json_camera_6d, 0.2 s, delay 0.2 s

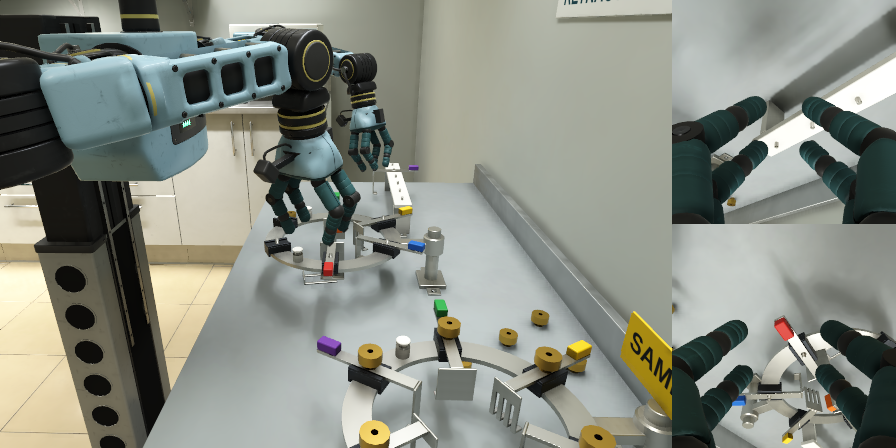R -28 0 653, 9 86 50, -84 -21 50, 49, tips 19 -32 131, 19 33 131, -19 32 131, -19 -32 131. L 91 -145 1125, 18 96 21, 68 -28 67, 24, tips 19 20 131, 19 -20 131, -19 -20 131, -19 20 131. Base. Camera 452, 0 -92 -39
{"right": {"position": [-0.028, 0.000, 0.653], "rotation": [-0.534, 0.464, -0.707, -0.841, -0.207, 0.499], "gripper": 0.049, "thumb": [0.019, -0.032, 0.131], "index": [0.019, 0.033, 0.131], "middle": [-0.019, 0.032, 0.131], "ring": [-0.019, -0.032, 0.131]}, "left": {"position": [0.091, -0.145, 1.125], "rotation": [-0.705, -0.020, 0.709, 0.685, -0.279, 0.673], "gripper": 0.024, "thumb": [0.019, 0.020, 0.131], "index": [0.019, -0.020, 0.131], "middle": [-0.019, -0.020, 0.131], "ring": [-0.019, 0.020, 0.131]}, "base": [0.000, 0.000, 0.000]}

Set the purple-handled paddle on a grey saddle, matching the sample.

{"right": {"position": [-0.028, 0.000, 0.653], "rotation": [-0.534, 0.464, -0.707, -0.841, -0.207, 0.499], "gripper": 0.049, "thumb": [0.019, -0.033, 0.131], "index": [0.019, 0.033, 0.131], "middle": [-0.019, 0.032, 0.131], "ring": [-0.019, -0.033, 0.131]}, "left": {"position": [0.157, -0.182, 1.226], "rotation": [-0.943, 0.143, 0.301, 0.230, -0.377, 0.897], "gripper": 0.023, "thumb": [0.018, 0.020, 0.131], "index": [0.019, -0.020, 0.131], "middle": [-0.019, -0.019, 0.131], "ring": [-0.019, 0.020, 0.131]}, "base": [0.000, 0.000, 0.000]}
